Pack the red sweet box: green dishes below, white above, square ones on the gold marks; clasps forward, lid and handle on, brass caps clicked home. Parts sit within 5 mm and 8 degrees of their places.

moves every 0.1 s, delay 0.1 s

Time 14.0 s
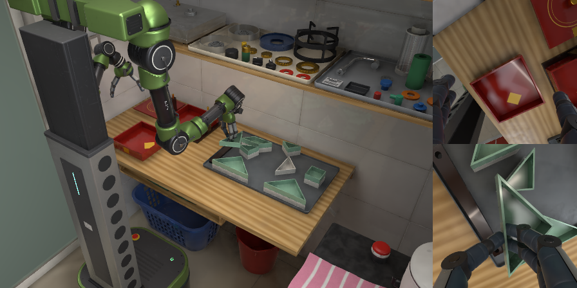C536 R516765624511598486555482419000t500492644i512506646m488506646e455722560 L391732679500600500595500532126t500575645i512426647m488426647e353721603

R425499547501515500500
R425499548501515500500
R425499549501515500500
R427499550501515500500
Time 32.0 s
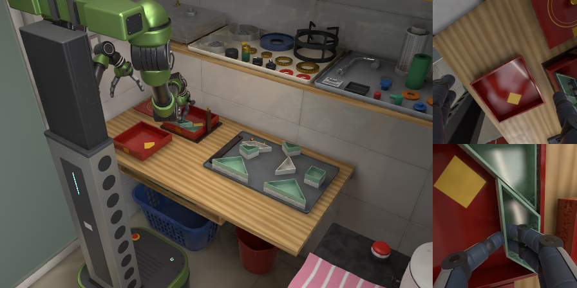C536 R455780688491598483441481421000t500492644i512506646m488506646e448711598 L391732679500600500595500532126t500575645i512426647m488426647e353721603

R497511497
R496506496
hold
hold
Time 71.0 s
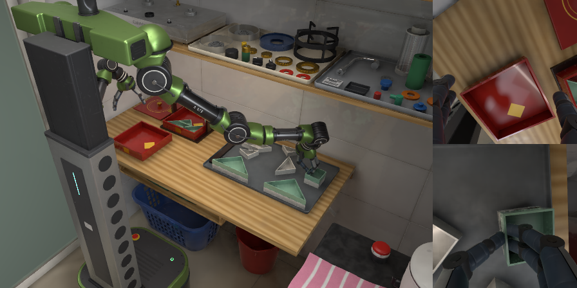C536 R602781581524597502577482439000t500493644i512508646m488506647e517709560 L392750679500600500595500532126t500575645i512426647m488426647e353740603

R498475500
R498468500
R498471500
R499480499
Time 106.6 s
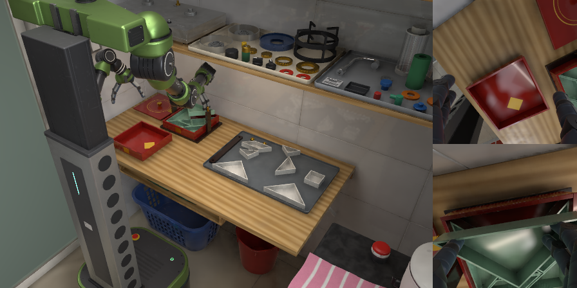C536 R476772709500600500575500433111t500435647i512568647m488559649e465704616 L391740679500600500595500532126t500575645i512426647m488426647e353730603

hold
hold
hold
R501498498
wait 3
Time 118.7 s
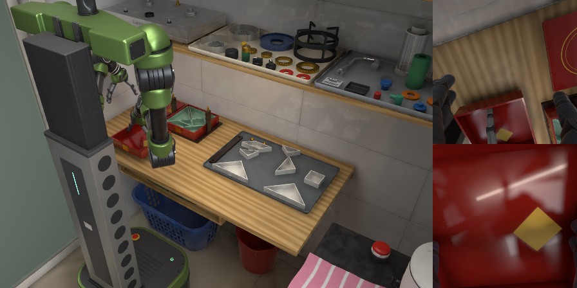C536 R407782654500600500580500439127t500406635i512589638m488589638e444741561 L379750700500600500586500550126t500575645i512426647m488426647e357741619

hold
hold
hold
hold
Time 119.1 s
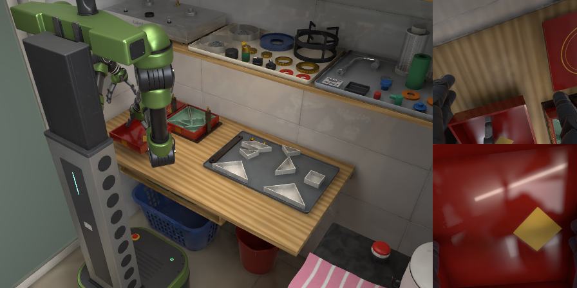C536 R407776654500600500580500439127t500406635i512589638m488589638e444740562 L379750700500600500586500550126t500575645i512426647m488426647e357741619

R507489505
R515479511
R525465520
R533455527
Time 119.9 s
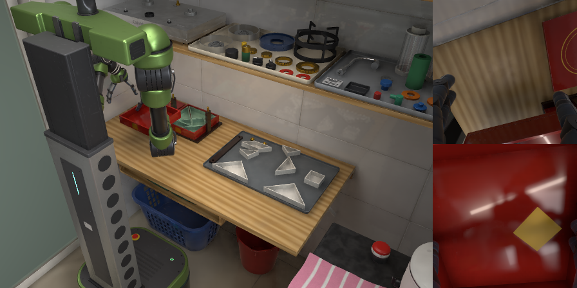C536 R421757666499600500580501440127t500406635i512589638m488589638e444738575 L379750700500600500586500550126t500575645i512426647m488426647e357741619

R558457541
R563466541
R566477541
R566487539
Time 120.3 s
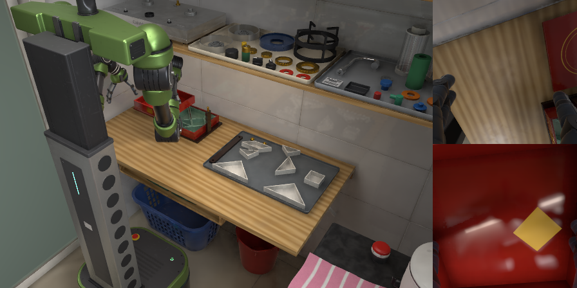C536 R440744679499600500580500440127t500406635i512589638m488589638e448732592 L379750700500600500586500550126t500575645i512426647m488426647e357741619

R562494535
R556498530
R546499525
R535499519
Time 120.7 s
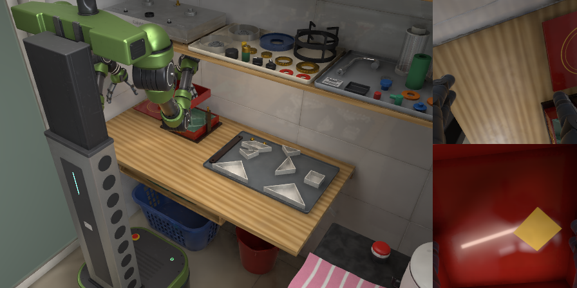C536 R459743690499600500580500440127t500406635i512589638m488589638e457726603 L379750700500600500586500550126t500575645i512426647m488426647e357741619

R523499512
hold
hold
hold
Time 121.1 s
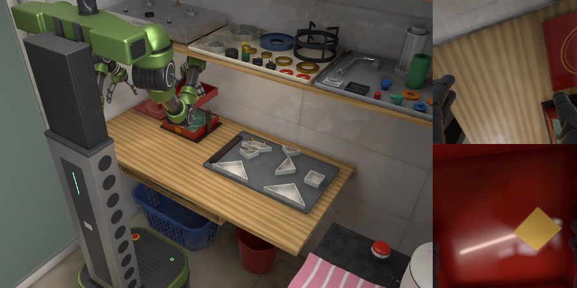C536 R467743694499600500580500440127t500406635i512589638m488589638e461722607 L379750700500600500586500550126t500575645i512426647m488426647e357741619

hold
R501501497501499500500
R503505497
R503509496501499501500
R503512497502500502500
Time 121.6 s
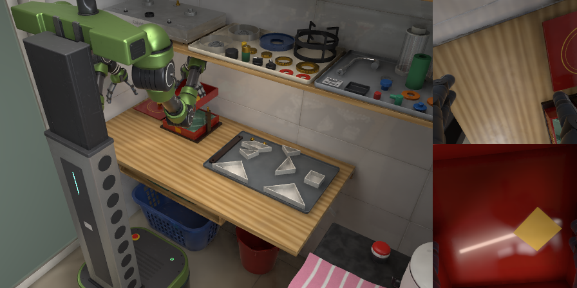C536 R468744694500600501580501440127t500406635i512589638m488589638e461723606 L379750700500600500586500550126t500575645i512426647m488426647e357741619

R501514497502500503500
R500515498503500504500
R500513499
R500511499
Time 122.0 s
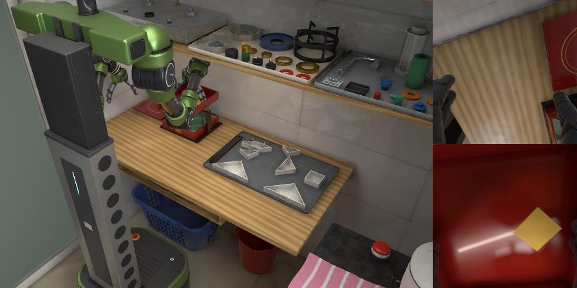C536 R468749693497600502580504440127t500406635i512589638m488589638e461724604 L379750700500600500586500550126t500575645i512426647m488426647e357741619

R500508499
R500507498
R501504498
R502502497
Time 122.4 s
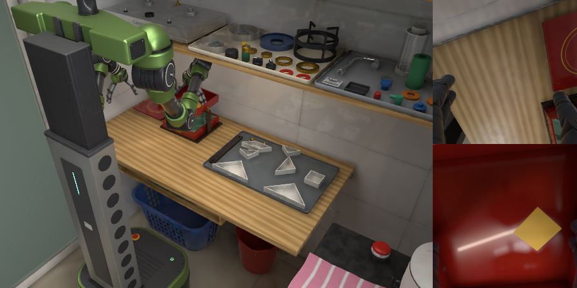C536 R468753693495600503580506440127t500406635i512589638m488589638e461725602 L379750700500600500586500550126t500575645i512426647m488426647e357741619

R503502497
R502503497
R501504498
R500506498
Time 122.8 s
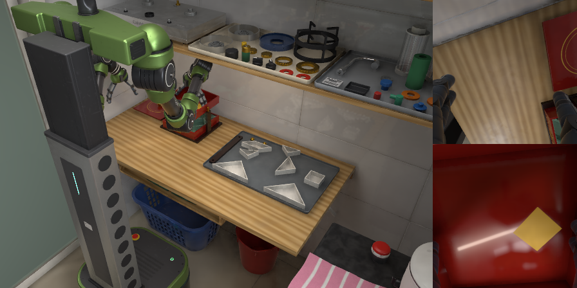C536 R469754693496600504580506440127t500406635i512589638m488589638e461726602 L379750700500600500586500550126t500575645i512426647m488426647e357741619

R499507499499500499500
R498510500499500498500
R498514500499500497500
R498519500499500498500
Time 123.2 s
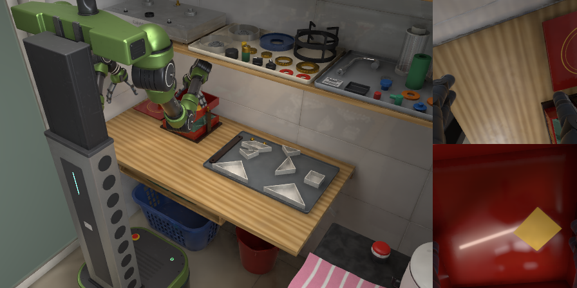C536 R468757693497600503580504440127t500406635i512589638m488589638e461726601 L379750700500600500586500550126t500575645i512426647m488426647e357741619

R499523499499500498500
R499525499
R499525499499500499500
R499523499
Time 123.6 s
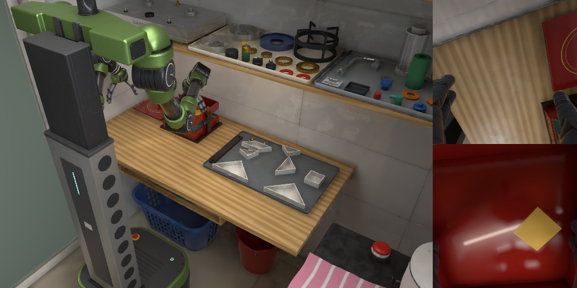C536 R468765693499600501580502440127t500406635i512589638m488589638e460726601 L379750700500600500586500550126t500575645i512426647m488426647e357741619

R500519499500500499500
R500515498
R500511499
R500508498
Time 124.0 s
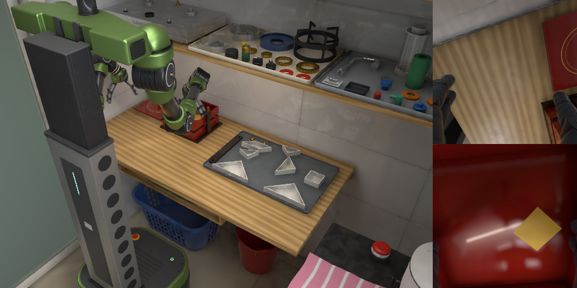C536 R468772694500600501580501440127t500406635i512589638m488589638e460727600 L379750700500600500586500550126t500575645i512426647m488426647e357741619

R500506499
R500505499
hold
hold
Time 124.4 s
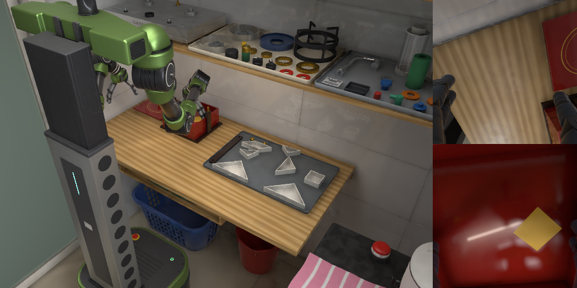C536 R468774694500600501580501440127t500406635i512589638m488590638e459727599 L379750700500600500586500550126t500575645i512426647m488426647e357741619

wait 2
R500501498t500491493i500509494m500508495
R500498498t500497498i500503498m500503498
R500485498t500500499i500501500m500501500
R500472498t500500499i500501500m500500499
R500471499i500500499m500500499
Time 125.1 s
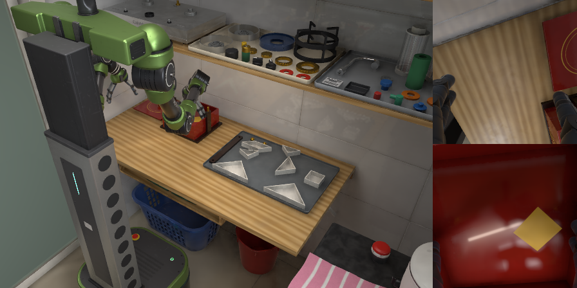C536 R468774693500600500580500440127t500407636i512590638m488590638e459727600 L379750700500600500586500550126t500575645i512426647m488426647e357741619

Ri500500499m500500499
Rt500503503i500497502m500497502
Rt500510507i500492505m500492506
Rt500513508i500489507m500489507
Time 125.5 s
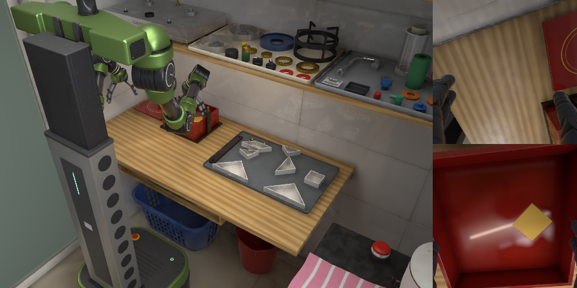C536 R468767693500600501580501440127t500407635i512589638m488589638e460727600 L379750700500600500586500550126t500575645i512426647m488426647e357741619

Rt500513507i500489506m500489506
Rt500509504i500492504m500491504 L500498499
R500494498t500506503i500495503e500494501 L500494499e500495501
R500486498i500497502m500497502e500486501 L500485499e500487501
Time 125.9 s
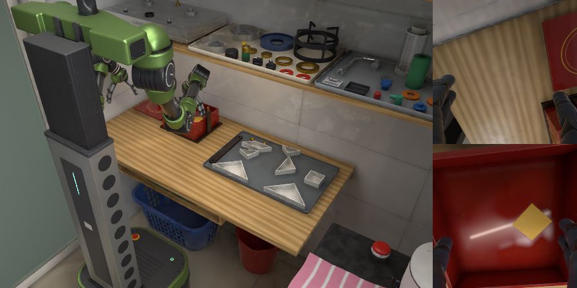C536 R468767694500600501580501440127t500421644i512578645m488577645e460727600 L379750700500600500586500550126t500575645i512426647m488426647e357741619

R501476499i500498501e501477502 L500476498e500478502
R500469499m500499501e501472502 L500469498e500473503
R500466499i500499500e501470502 L500466498e500471504
R500468499e500470502 L500468499e500471503
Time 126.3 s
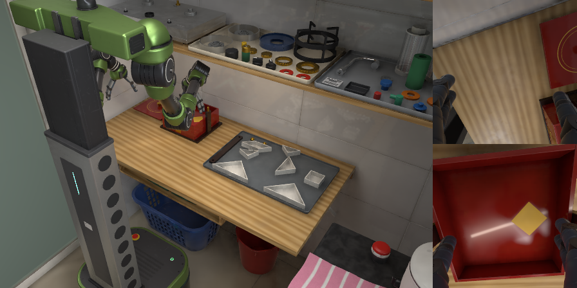C536 R468761693500600501580501440127t500424645i512574647m488575646e460721600 L379744700500600500586500550126t500575645i512426647m488426647e357736619

R500475499e500471501 L500475499e500471499
R500484499 L500485499e500480498
hold
hold
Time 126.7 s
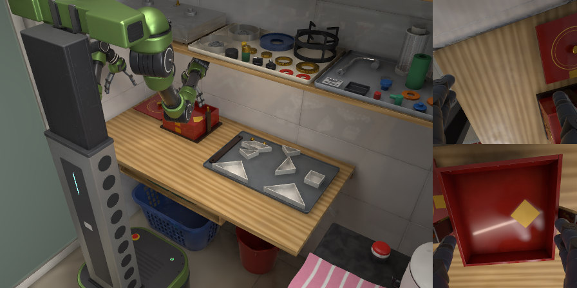C536 R468752694500600501580501440127t500424645i512574647m488575647e460713600 L379736700500600500586500550126t500575645i512426647m488426647e357727619

hold
hold
R504492497499500500500t500509500i500491500m500491500
R509485495t500513500i500488500m500487500
R519480492499500499500t500512500i500489500
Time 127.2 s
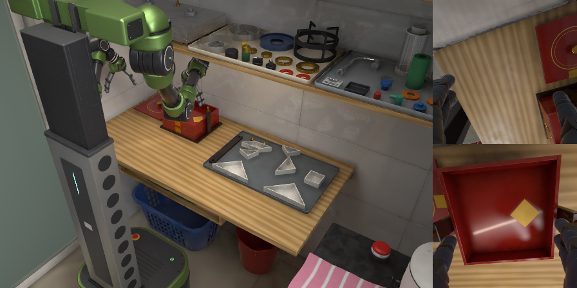C536 R468752693500600500580501440127t500426646i512572647m488573647e460712600 L379735700500600500586500550126t500575645i512426647m488426647e357726619

R529480488t500511499i500490499m500490499
R540485483499500499500t500512500i500489500m500489500
R549489479499500498500t500512500i500489500m500488500
R554494477498500498500t500512500i500488500m500488500
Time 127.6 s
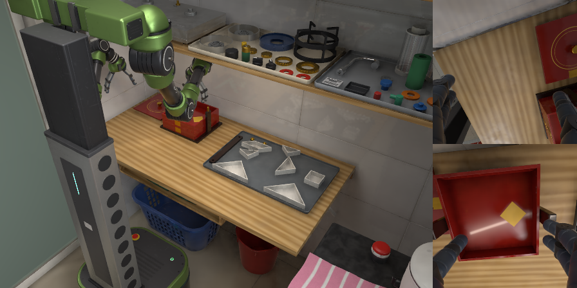C536 R476746690501600500580499440098t500442645i512557647m488557647e463711600 L379735700500600500586500550126t500575645i512426647m488426647e357726619

R556496476498500498500t500512500i500489500m500488500
R556498475498500498500t500512500i500489500m500488500
R556499475t500512500i500488500m500488500
R556500473498500498500t500512500i500488500m500488500
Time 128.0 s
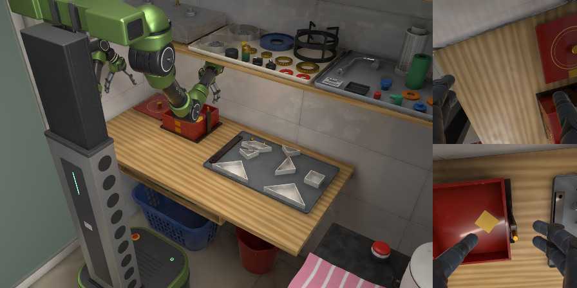C536 R491745684502600498580497440074t500455645i512545647m488545647e469711598 L379735700500600500586500550126t500575645i512426647m488426647e357726619

R555502471498500497500t500512500i500488500m500488500
R554504469t500512500i500488500m500488500
R552506467498500497500t500512500i500488500m500488500 L500499499
R550508466t500512500i500487500m500488500
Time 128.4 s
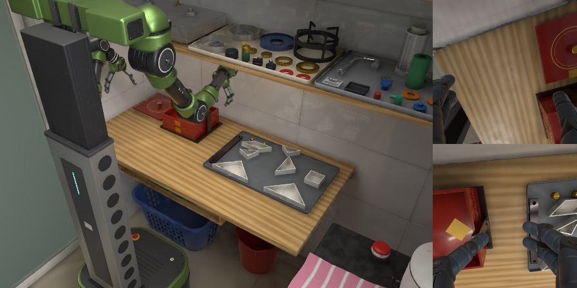C536 R510745674505600496580494440043t500471646i512530647m488530647e476710596 L379735700500600500586500550126t500575645i512426647m488426647e357726619

R549510464498500497500t500501500i500498500m500499500
R547512462498500497500t500508497i500493498m500494498
R546513460498500497500t500503500i500496500m500496500
R545514460498500497500t500507498i500494499m500494499
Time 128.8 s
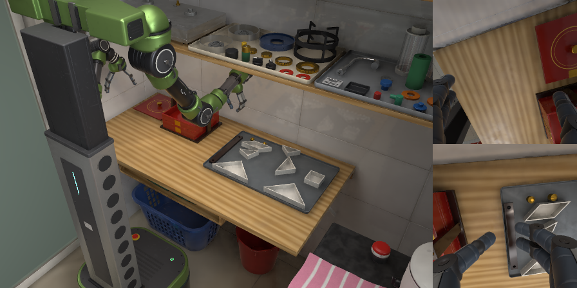C536 R526748663507600494580491441026t500479645i512522647m488522646e481710592 L379735700500600500586500550126t500575645i512426647m488426647e357726619

R544515459t500513495i500489497m500489497
R543516459498500498500t500500501i500498500m500498500
R543516459498500498500t500503499i500496499m500497499
R543516459498500497500t500493503i500504502m500504502
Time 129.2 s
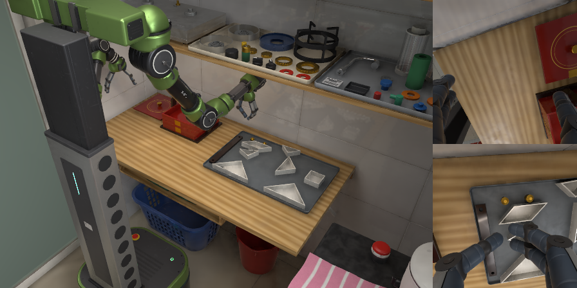C536 R540753650509599493580488441006t500490642i512512645m488512645e485711587 L379735700500600500586500550126t500575645i512426647m488426647e357726619

R543515459t500496502m500502501
R543515458499500497500i500503501
R543515458499500498500m500501501
R542517458499500498500
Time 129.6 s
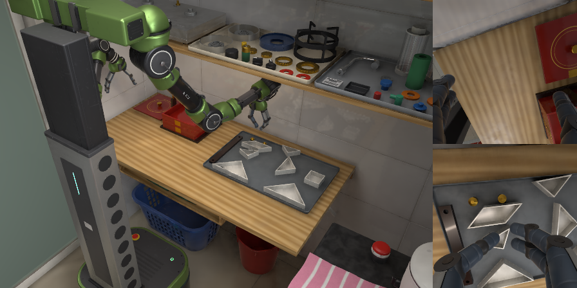C536 R554758637512599491579485441015t500484645i512516646m488515646e490710582 L379735700500600500586500550126t500575645i512426647m488426647e357726619

R540518457498500498500
R537519456
R533520455
R528520456
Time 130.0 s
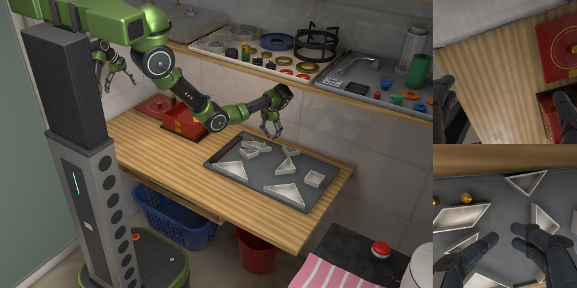C536 R566764623513599490579483441016t500483646i512516646m488516647e496708578 L379735700500600500586500550126t500575645i512426647m488426647e357726619

R523519459
R517518463
R512517467
R508515472
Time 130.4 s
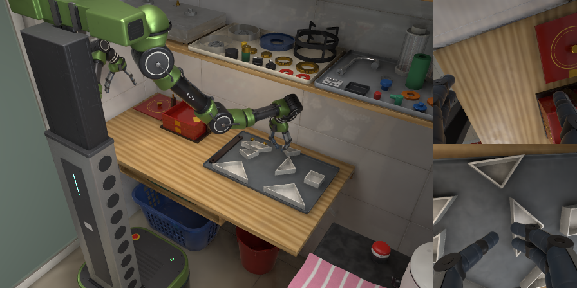C536 R574770611513599489579483441016t500483646i512516646m488516647e501706573 L379735700500600500586500550126t500575645i512426647m488426647e357726619

R505512477
R502507485
hold
hold
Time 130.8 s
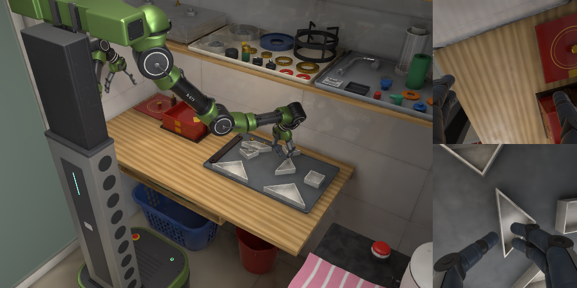C536 R577775602514598489579483441016t500483646i512516646m488516647e502706570 L379735700500600500586500550126t500575645i512426647m488426647e357726619

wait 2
R499499500
R499501500
R499512500
R499523500
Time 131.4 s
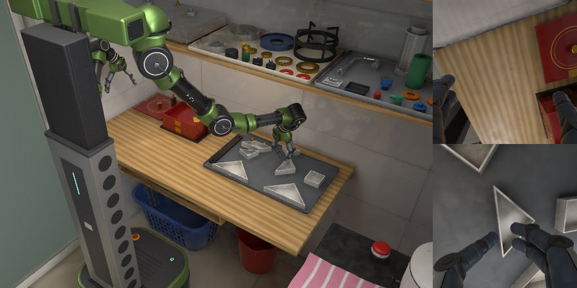C536 R577776601514598489579482441016t500483646i512516646m488516647e502706570 L379735700500600500586500550126t500575645i512426647m488426647e357726619

R499531500
R499530500
R499521499
hold
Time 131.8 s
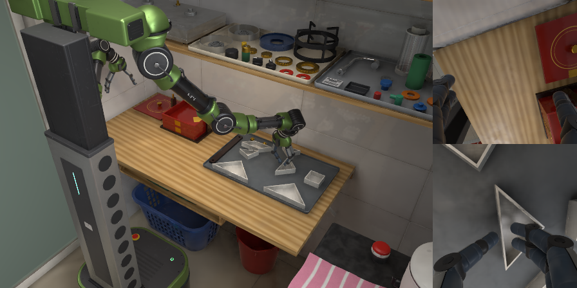C536 R577784601513598489579483441016t500483646i512516646m488516647e504705571 L379735700500600500586500550126t500575645i512426647m488426647e357726619

R498504499
hold
hold
hold
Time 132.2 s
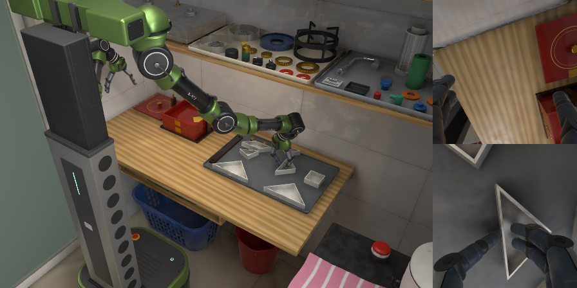C536 R577787601514598489579483441016t500483646i512516646m488516647e504704571 L379735700500600500586500550126t500575645i512426647m488426647e357726619

hold
hold
R499499500
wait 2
Rt500504500i500496500m500495500
R499499500t500505500i500495500
Rt500505500m500494500
Rt500505500i500495500m500494500
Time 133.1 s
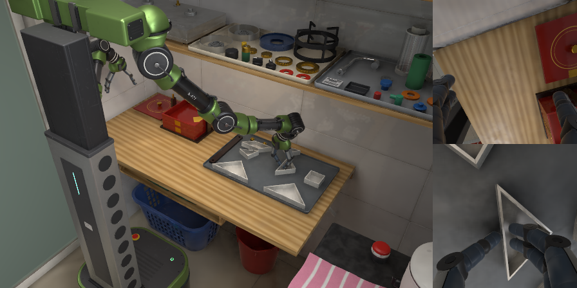C536 R577787601514598489579482441009t500487646i512513647m488512647e504704571 L379735700500600500586500550126t500575645i512426647m488426647e357726619

Rt500505500i500495500m500494500
Rt500505500i500495500m500494500
Rt500501500i500495500m500499500
Rt500505498i500497499m500495498
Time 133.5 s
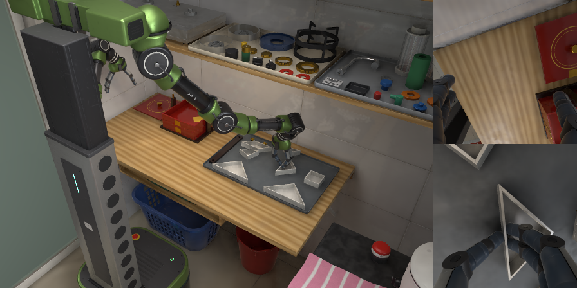C536 R577787601514598489579482441001t500491646i512509647m488508648e504704571 L379735700500600500586500550126t500575645i512426647m488426647e357726619

Rt500515492i500490495m500487494
Rt500524486i500484491m500481490
R499497500t500525485i500481490m500479489
R498489500
R498479500m500479489
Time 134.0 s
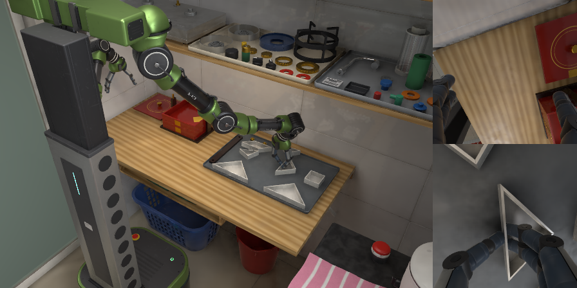C536 R577787601514598489579483441000t500493645i512507646m488507647e504704571 L380735700500600500586500550126t500575645i512426647m488426647e357726619

R498471499
R499468499i500481490
R499475499
hold
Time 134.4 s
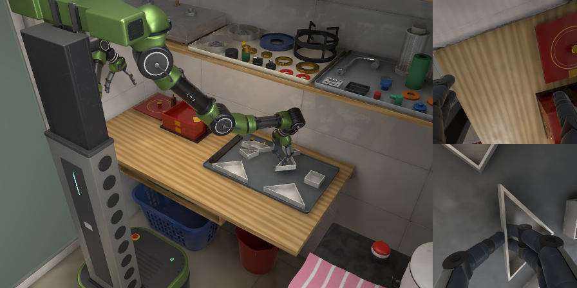C536 R577780601514598489579482441000t500493645i512507646m488506647e502706570 L379735700500600500586500550126t500575645i512426647m488426647e357726619

hold
hold
hold
R486495504500502500500
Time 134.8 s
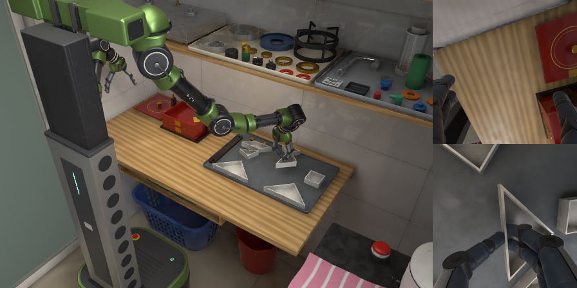C536 R577777601514598489579483441000t500493645i512507646m488506647e501706570 L380735700500600500586500550126t500575645i512426647m488426647e357726619

R470492508500504500500
R449489514500506500500
R434486518500509499500
R422483521500511500500
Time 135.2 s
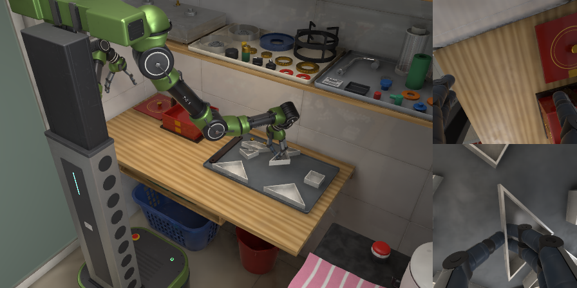C536 R567775605513598488577482438000t500493645i512507646m488506647e495711570 L380735700500600500586500550126t500575645i512426647m488426647e357726619

R416481522500513500500
R413481522500515500500
R412481523500516500500
R412482523500516500500
